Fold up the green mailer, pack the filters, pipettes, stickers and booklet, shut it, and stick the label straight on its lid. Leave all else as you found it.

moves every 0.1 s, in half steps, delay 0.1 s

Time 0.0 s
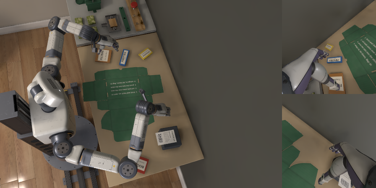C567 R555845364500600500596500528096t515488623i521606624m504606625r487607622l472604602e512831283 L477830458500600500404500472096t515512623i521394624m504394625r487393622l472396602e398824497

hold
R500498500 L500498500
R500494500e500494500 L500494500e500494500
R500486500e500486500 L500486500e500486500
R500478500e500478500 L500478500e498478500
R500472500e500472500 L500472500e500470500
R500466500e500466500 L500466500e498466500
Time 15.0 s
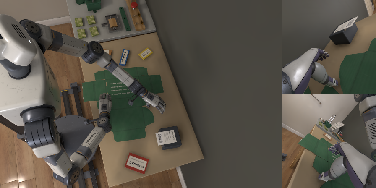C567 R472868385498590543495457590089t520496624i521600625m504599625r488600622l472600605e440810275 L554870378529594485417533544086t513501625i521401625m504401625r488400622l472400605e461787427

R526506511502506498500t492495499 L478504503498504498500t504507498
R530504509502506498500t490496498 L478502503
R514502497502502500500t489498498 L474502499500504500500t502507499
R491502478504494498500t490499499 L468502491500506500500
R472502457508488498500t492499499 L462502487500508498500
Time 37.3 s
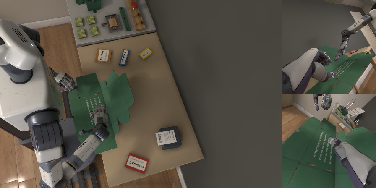C567 R469867353500600505485495599030t555604575i527643597m505653602r482645597l460623585e428807263 L418855399566559454444580521028t515475625i521431625m504432626r487431622l473429609e332787397

hold
hold
R498502500
hold
hold
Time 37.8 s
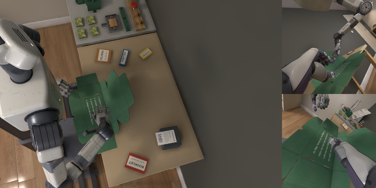C567 R471866352499600502478498598030t555604575i527643597m505653602r482645597l460623585e433807262 L416857393570558458450582529028t515475625i521431625m504432626r487431622l473429609e333787393

L500500498500500498500
R502502500
hold
hold
hold
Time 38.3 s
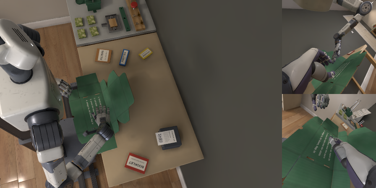C567 R471866351499600502479498598030t555604575i527643597m505653602r482645597l460623585e433807262 L416857392571557458451582529028t515475625i521431625m504432626r487431622l473429609e333787393

L500498500
hold
Rt503498500i500499501
Rt519481511i498491510m500493506r501498503l500500501
Rt521452530i496482517m500481515r502491509l502498503
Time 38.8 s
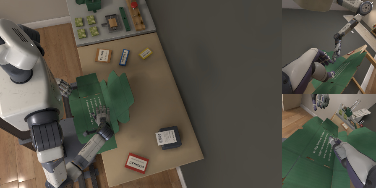C567 R471866351499600502479498598030t557603575i527642598m505653602r482644597l460623585e433807262 L416856392571557458451582529028t515475625i521431625m504432626r487431622l473429609e333787393

Rt500425544i495473521m499466520r503482515l505493509
Rt456411539i496473517m499468515r504468520l509487513
Rt445430521i498481510m500473508l509485513
Ri499490504r502482508
Rt482481497l503494504
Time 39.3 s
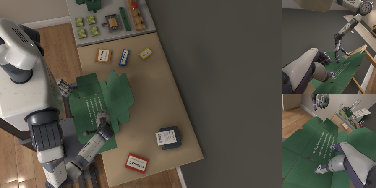C567 R471866351499600502479498598095t530499626i521608623m504610625r487612620l470608599e433807262 L416856392571557458451582529028t515475625i521431625m504432626r487431622l473429609e333787393

Rt490493498m500498500
Rl501499501
hold
Le504504488
Le515510465
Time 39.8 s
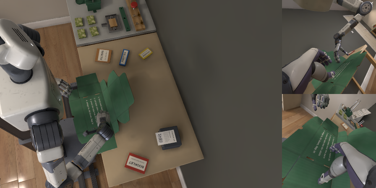C567 R471866351499600502479498598096t516488623i521606624m504606625r487607621l472604602e433807262 L416856392571557458451582529028t515475625i521431625m504432626r487431622l473429609e333787393

Le528514447
Le534514443
Le538516445
Le529512463
hold
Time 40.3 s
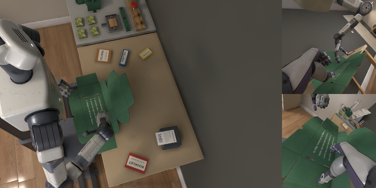C567 R471866351499600502479498598096t516488623i521606624m504606625r487607621l472604602e433807262 L416856392571557458451582529028t515475625i521431625m504432626r487431622l473429609e339790381

hold
hold
R500524496 L491526478e496500510
R500546494500498500500 L484552455e493504522
R500542496 L484564451e495510534
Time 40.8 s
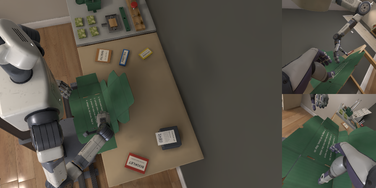C567 R471869351499600501478499598096t516488623i521606624m504606625r487607621l472604602e433807262 L415860389571557458451582529028t515475625i521431625m504432626r487431622l473429609e341791380

R500528500 L491562464500498502500e503518538
R502520502 L499560480e519526533
R500522500 L510552492e531532523
L536530503e530528513
R500520496m499502501 L556502506502502502500
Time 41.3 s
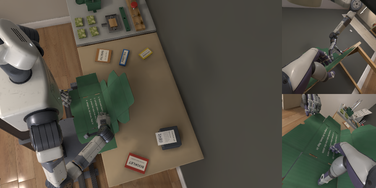C567 R471874351500600503478497597096t516486622i521606624m505604624r487607621l472604602e433808264 L414875383571557459451582529028t515475625i521431625m504432626r487431622l473429609e344796388

Rt499502501 L552466506506504508500e478484495
Rm498503502 L536438503509508516500e442456508
Rt499503501m498504502 L530432501515510525500e427444535
L536442501519510529500t499496499e434450566
L542454504521508531500t499494499e451462580
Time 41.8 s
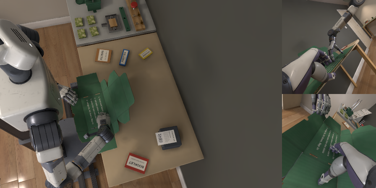C567 R471874351500600504478496597096t515487623i521606624m504605625r487607621l472604602e433808263 L424865384560570460442572539033t516480625i521431625m504432626r487431622l473429609e337791391

Rm499504501 L548464506521504533500t499492499e471476581
Rt499503501m499505501 L556472510521502533500t498491498e493494574
L564478512521500531500t498489498e514514569
L572490515521498529500t498489498e532534545
Rm501505500 L575502517521496527500t498489498e548550502
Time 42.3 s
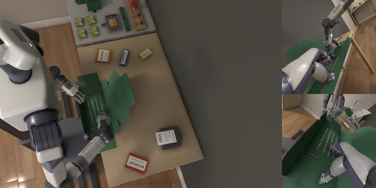C567 R471874351500600504478496598096t515488623i521606624m503605626r487607621l472604602e433808263 L436859385535590474427544553032t515479625i521431625m504432626r487431622l473429609e332787412

L573518521519492525500t498489498
L567530520515486523500t498490498e560554448
L545528516509488516500t498490498e543536468
Le520516487
Rt498501500m502504500 L506508504t497494499
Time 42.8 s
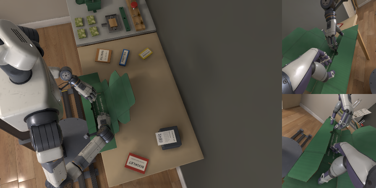C567 R472874351500600504479497598096t516489623i521606624m503607625r487607621l472604602e433808263 L450863389519597488417523551026t517472624i521431625m504432626r487431622l473429609e344798406

Lt496495499
hold
Lt495496499
Lt495497499
Rt497501500m502504500
L482498503496494494500t494498499
L450486504493484484500
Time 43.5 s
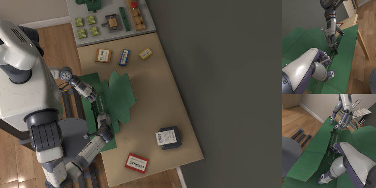C567 R472874351500600503479497598096t516488623i521606624m503607625r487607621l472604602e433808263 L450863389519597488417522550026t516472624i521431625m504432626r487431622l473429609e344799406

Rm503504501 L428488509493476484500t496500500
L423500515494470488500t498502501e431426531
L431514522496468494500t499503501e450438544
Rt496501500 L437524524498468498500t500502501e473450585
L455524520500476502500t503502500e494466600
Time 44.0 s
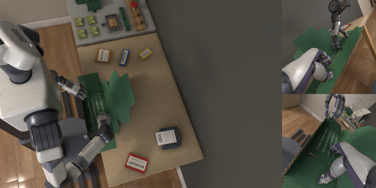C567 R472874351500600504479497598096t516488623i521606624m504606625r487607621l472604602e433808263 L434861392533594489411535530026t511472624i521431625m504432626r487431622l473429609e328783413

L475516515502488502500t504502500e504484562
Le503496518
hold
Rt496502500
Rt496503500m501503500
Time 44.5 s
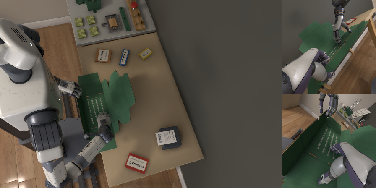C567 R472874351500600504479496598096t515487623i521606624m505608625r487607621l472604602e433808263 L428864395534594493408535521028t515475624i521431625m504432626r487431622l473429609e328778427

Rm501502500
hold
Rt496504501m501501501
Rt496505500
Rm501500501
hold
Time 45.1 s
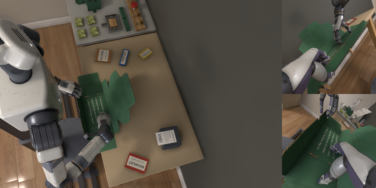C567 R471874351500600503479497598096t515488622i521606624m504609625r487607621l472604602e433808264 L428864395534594493408535521028t515475624i521431625m504432626r487431622l473429609e328778426

Rt496505501m501499501
Rt495505501m501498502
Rt496505501m501497502
hold
Rm501497501
hold
Rm501496501
